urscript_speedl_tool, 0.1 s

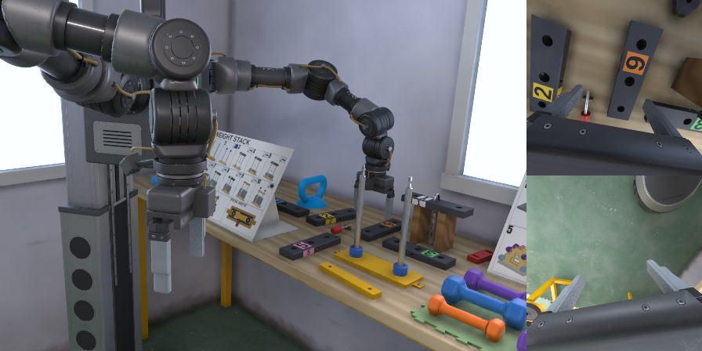R -105 293 627, 0 100 0, 24 0 97, 110. L 360 479 1457, 0 100 0, 65 0 -76, 107. Base. Camera 1308, 1 25 97, 100 -3 0

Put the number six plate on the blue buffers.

speedl(in_tool([0.000, 0.000, 0.000, 0.00, 0.00, 0.00]), a=5) # right
rq_move(0) # right
speedl(in_tool([0.009, 0.007, 0.046, 0.00, 0.00, 0.00]), a=5) # left
rq_move(8) # left
set_base([0.000, 0.000, 0.00])
